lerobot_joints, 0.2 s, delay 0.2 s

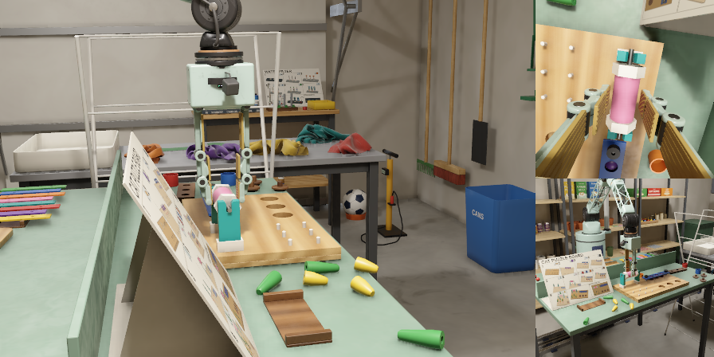R joints 14 53 80 0 46 -104, 924 -225 128, 0 0 -100, -100 0 0, 49. Torso joints 228. Base. Camera 782 -1412 396, 18 96 -20, 98 -19 -2
{"j1.pos": 14.2, "j2.pos": 53.5, "j3.pos": 80.0, "j4.pos": 0.1, "j5.pos": 46.4, "j6.pos": -104.0, "grip.pos": 28, "t1.pos": 228.4, "forward.pos": 0.0, "left.pos": 0.0, "turn_left.pos": 0.0}

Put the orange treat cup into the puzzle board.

{"j1.pos": 11.7, "j2.pos": 48.7, "j3.pos": 85.7, "j4.pos": -0.1, "j5.pos": 45.7, "j6.pos": -112.8, "grip.pos": 37, "t1.pos": 228.5, "forward.pos": 0.0, "left.pos": 0.1, "turn_left.pos": 0.0}
